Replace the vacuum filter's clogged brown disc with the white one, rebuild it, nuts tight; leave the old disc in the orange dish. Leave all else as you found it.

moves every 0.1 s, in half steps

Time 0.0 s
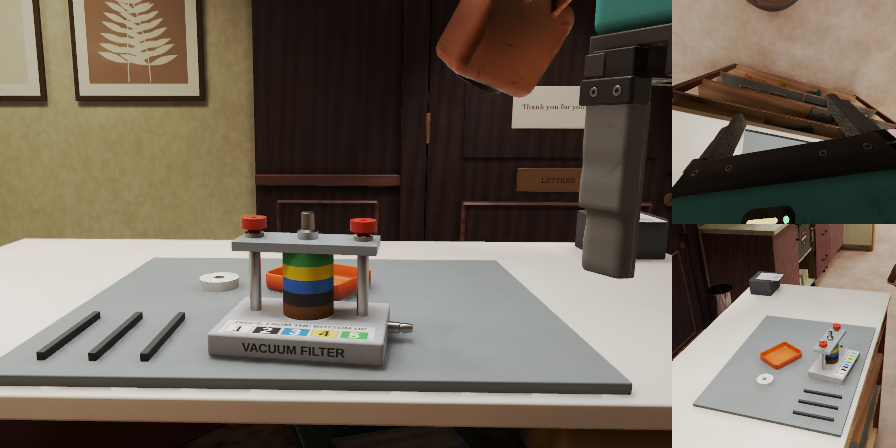C510 R544519312500600500410500457110

R500498498
B504500500
B514500501
B529500503
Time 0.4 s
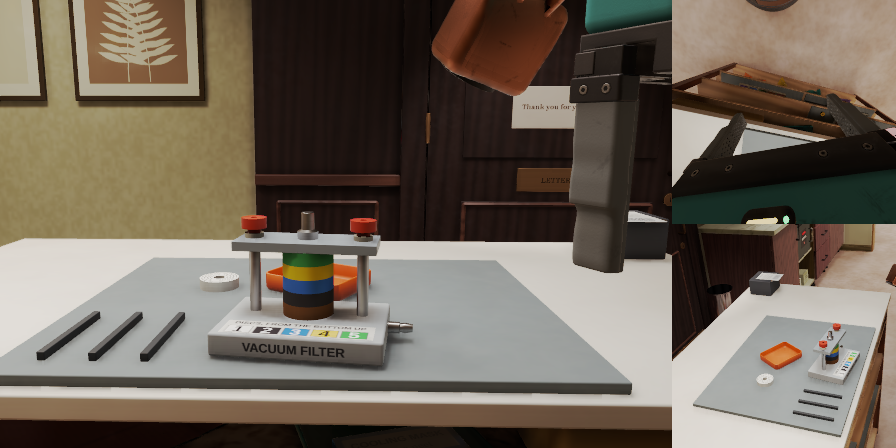C510 R543518313500600500410500457110

B543500504
B555500505
B562500506
B566500506
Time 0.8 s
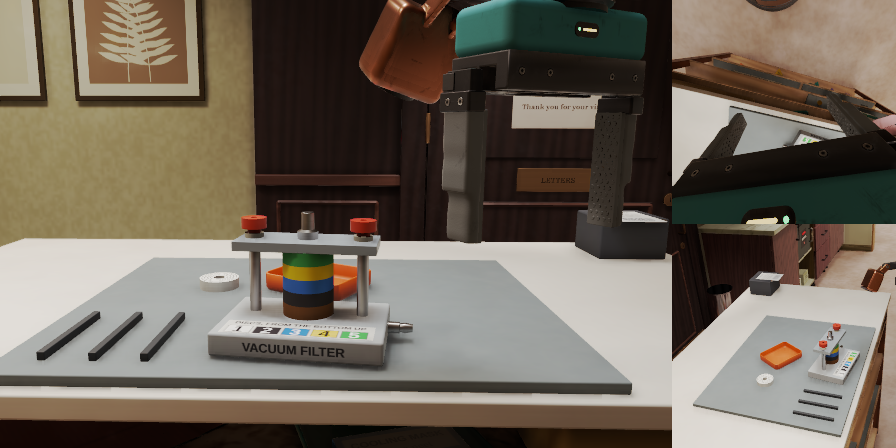C510 R530519334500600500411500455110

B566500506
B563500506
B556500505
B545500504
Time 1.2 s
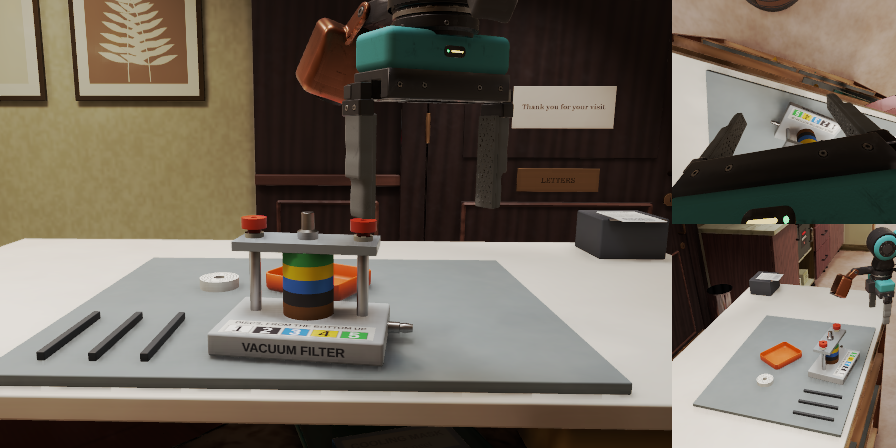C510 R517519354500600500411500454110

B531500503
B516500502
hold
hold
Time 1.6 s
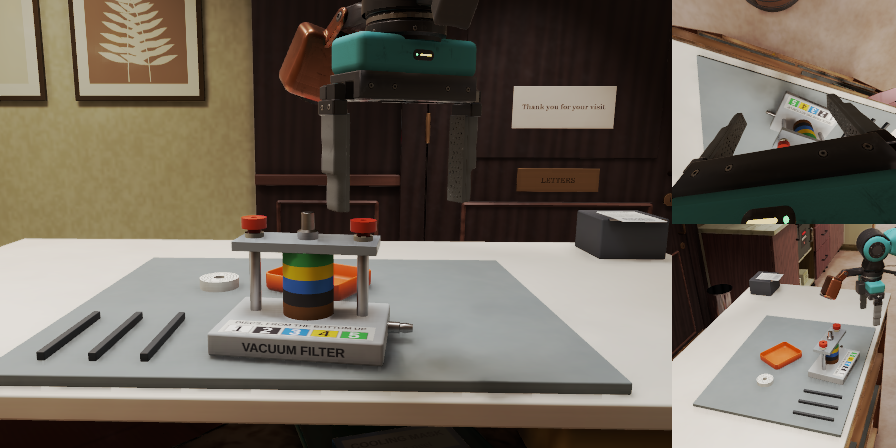C510 R514518359500600500412500453110

hold
hold
hold
hold
hold
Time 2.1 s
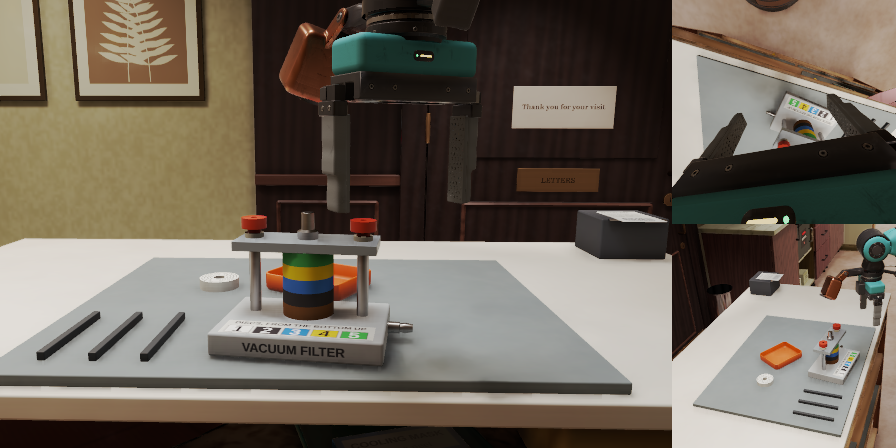C510 R514519359500600500412500453110

R497492504500506500460
R496486511500514500460
R488482526500526500460
R482478539500536500464
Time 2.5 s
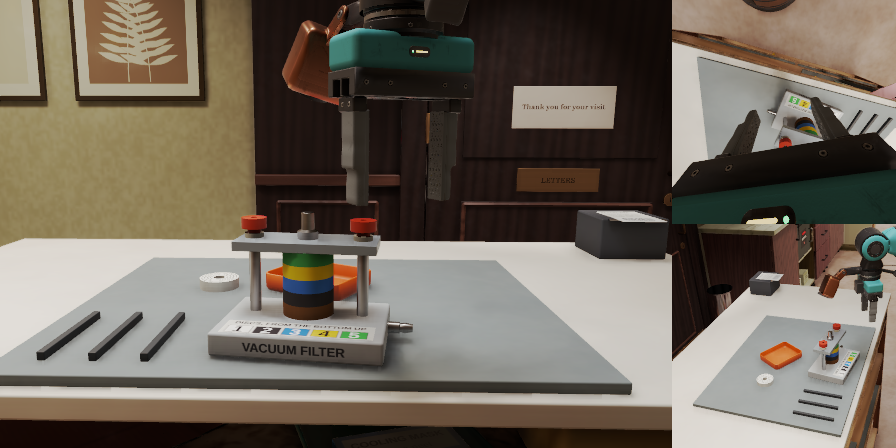C510 R513517361500600500409500458060

R475478550500544500500
R472480555500548500500
R471484559500550500500
R471488561502552500500
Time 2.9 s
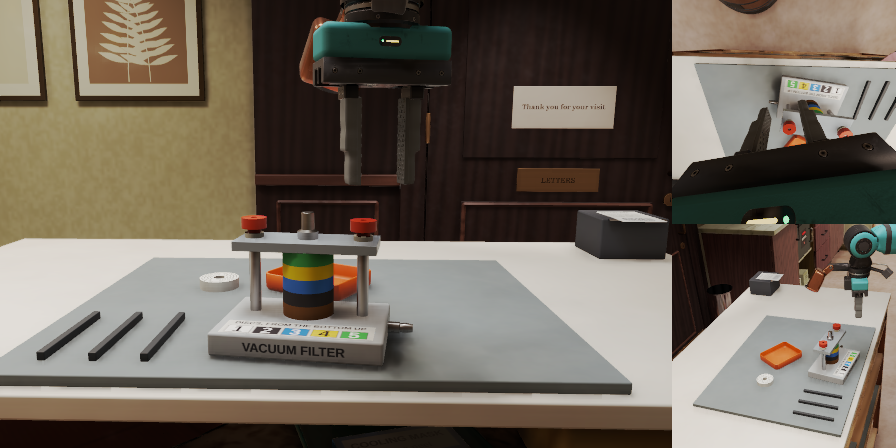C510 R510515368500600500402500478038

R470492563502552500500
R470496563500552500500
R471500561500550500500
R472506557500548500500
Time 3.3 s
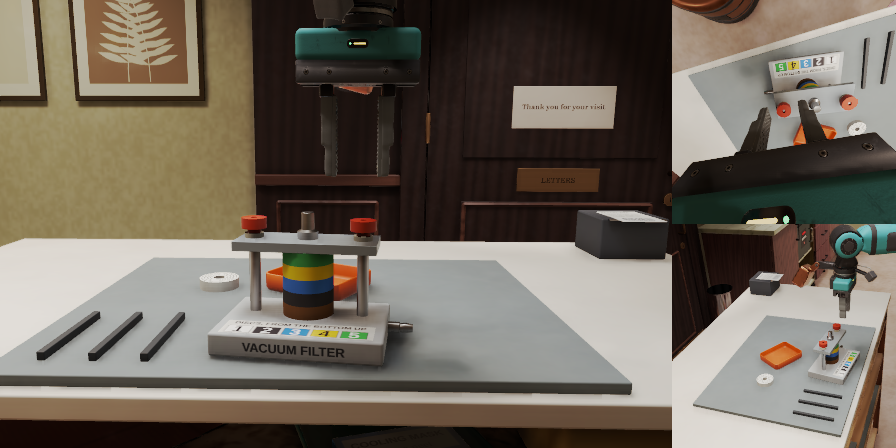C510 R505514379500600500400500509038

R479512543500540500500
R486516528502530500500
R493512513502518500500
hold
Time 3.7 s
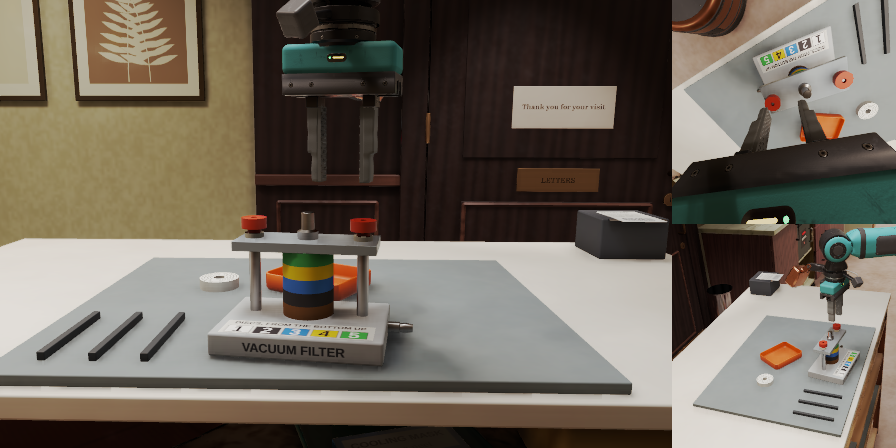C510 R502516385500600500404500528038

hold
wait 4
R501496496
hold
hold
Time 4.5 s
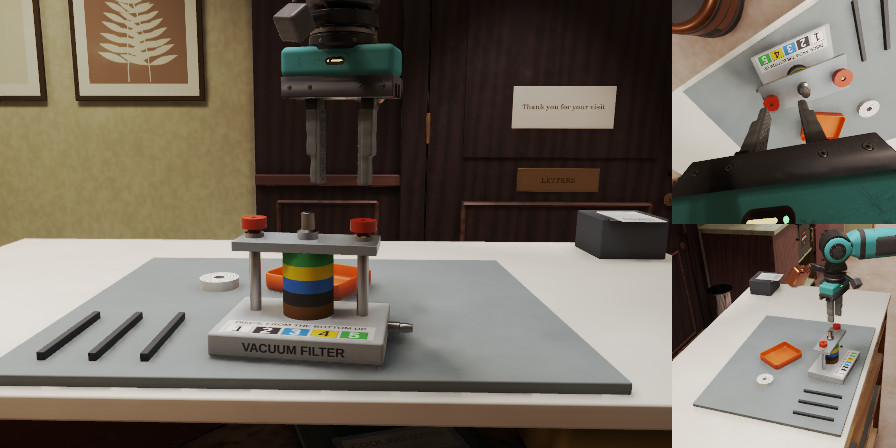C510 R502516385500600500404500529038

R505496497500506500500
R507498497500514500500
R513498499500526500500
R515498497500534500500
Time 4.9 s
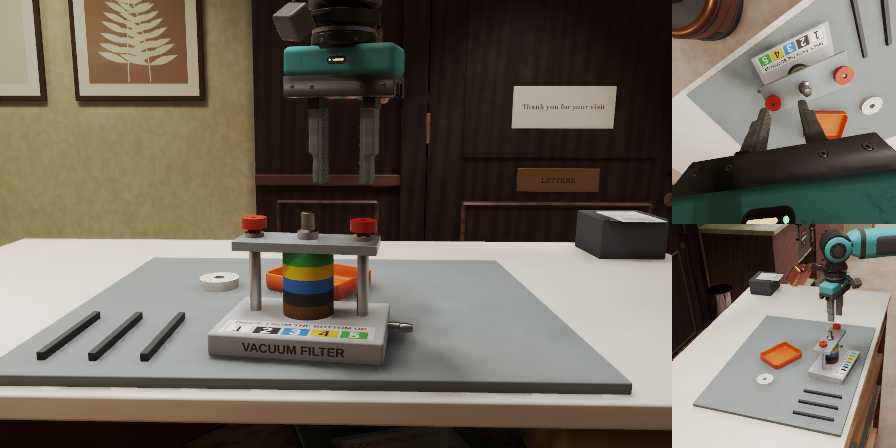C510 R503516385500600500406500534038

R517500497500542500500
R519500496500544500500
R519504496500546500500
R519506496500544500500
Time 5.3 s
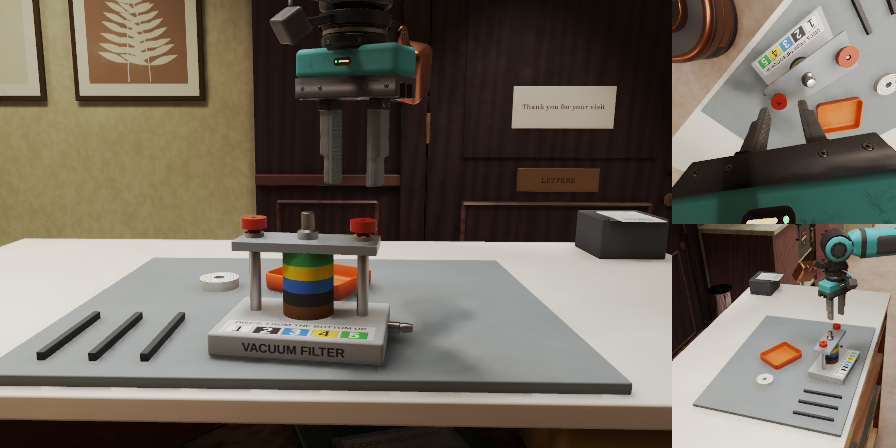C510 R505517385500600500416500554038

R517512495500538500500
R513520497500530500500
R509536498
R504552499
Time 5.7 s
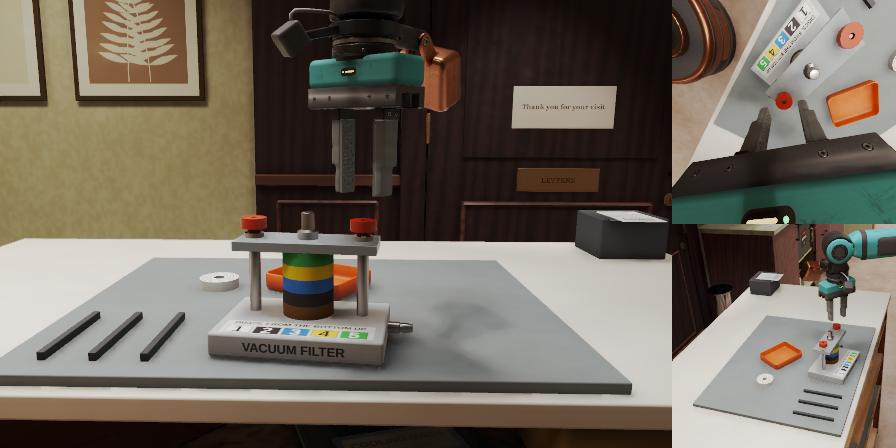C510 R507520384500600500427500569038

R502554498
R500546498
R500528498
hold
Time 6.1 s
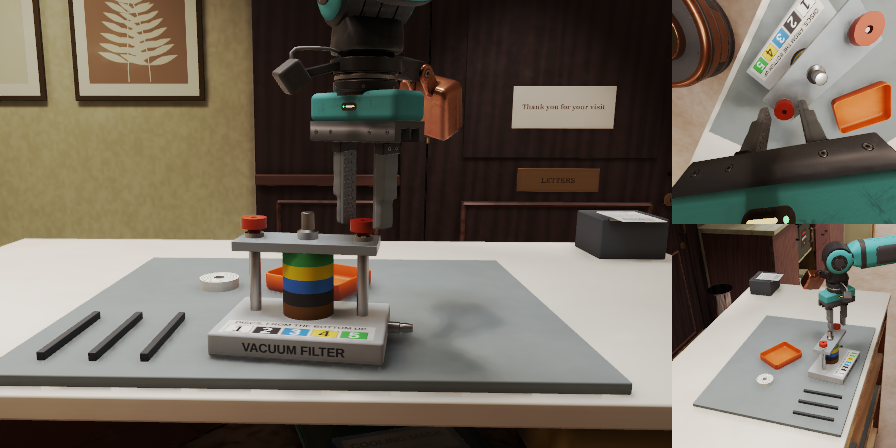C510 R508527384500600500428500569038

hold
R500498498500500500462
hold
hold
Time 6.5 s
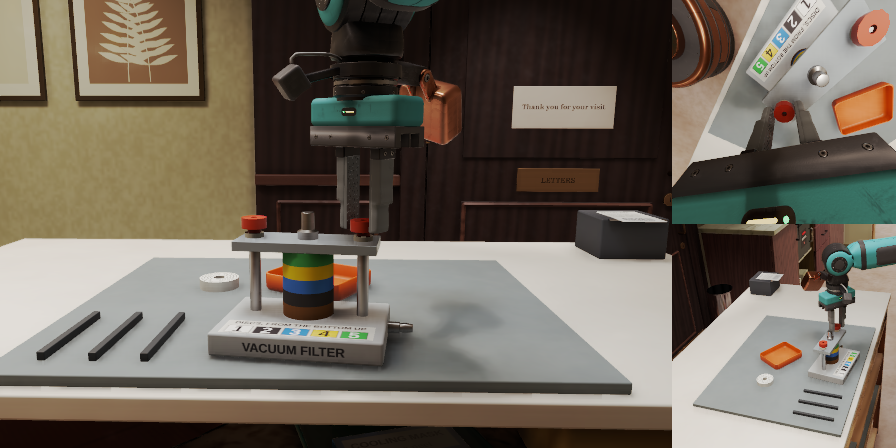C510 R508528385500600500428500569026

R501498496
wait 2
R501498496500456500500
R501498496500410500500
R501498496500370500500
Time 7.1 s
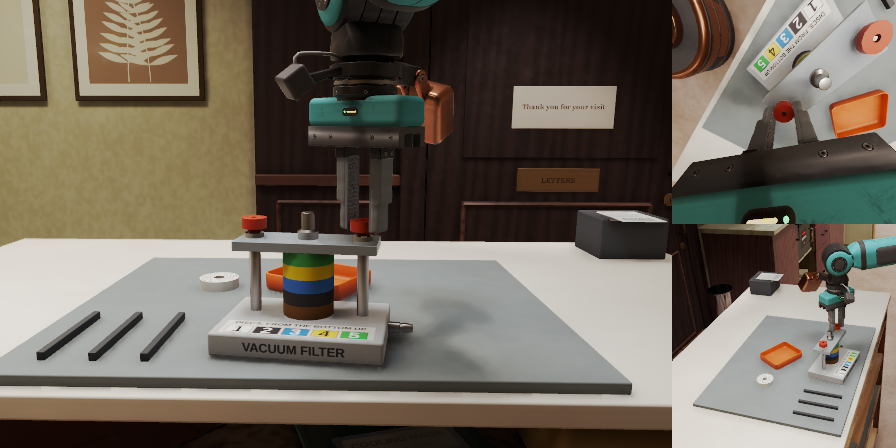C510 R508528385500600500418500557025

R501498496500354500500
R501498496500348500500
R501498496500348500500
R501498496500346500500
